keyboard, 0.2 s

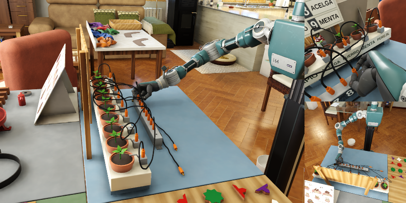R -48 560 1220, -42 56 -71, -88 -6 48, 1, tips 19 35 106, 19 57 107, 7 45 63, -10 44 56, -22 42 51. Base. Camera 1414, 2 42 91, 100 -5 0

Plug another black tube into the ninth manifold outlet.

> d1 f6 s1 e1 x1
